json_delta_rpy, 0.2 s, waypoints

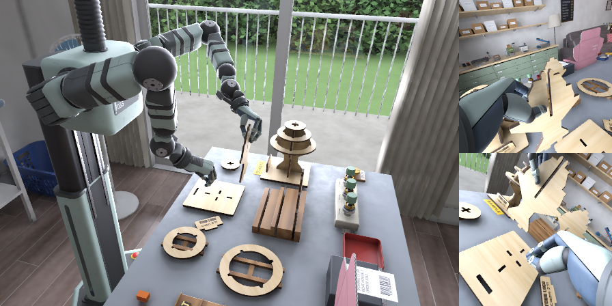R 391 -13 92, 7 28 -96, 97 19 13, 0, tips 13 39 101, 18 44 106, 4 41 103, -9 37 100. L 495 107 194, 5 -65 -76, -99 9 -14, 1, tips 14 -31 104, 19 -46 106, 4 -44 104, -10 -41 102. Base. Camera 683 -836 710, -22 83 -51, 96 27 1

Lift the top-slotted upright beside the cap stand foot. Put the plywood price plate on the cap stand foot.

{"right": {"position": {"x": 6.7, "y": -18.3, "z": -2.1}, "rotation": {"roll": -8.3, "pitch": -1.9, "yaw": 4.7}, "thumb": {"thumb_x": 2.5, "thumb_y": 12.0, "thumb_z": -6.0}, "index": {"index_x": -0.7, "index_y": -7.7, "index_z": -2.6}, "middle": {"middle_x": 0.2, "middle_y": -3.2, "middle_z": -1.1}, "ring": {"ring_x": -0.4, "ring_y": -0.5, "ring_z": -0.3}}, "left": {"position": {"x": 0.6, "y": -0.8, "z": -0.1}, "rotation": {"roll": 0.0, "pitch": 0.1, "yaw": 0.0}, "grip": 0.00, "thumb": {"thumb_x": -2.3, "thumb_y": -17.0, "thumb_z": -7.0}, "index": {"index_x": -1.3, "index_y": 9.3, "index_z": -3.3}, "middle": {"middle_x": 0.5, "middle_y": 2.5, "middle_z": -1.7}, "ring": {"ring_x": 0.4, "ring_y": 2.7, "ring_z": -1.3}}}
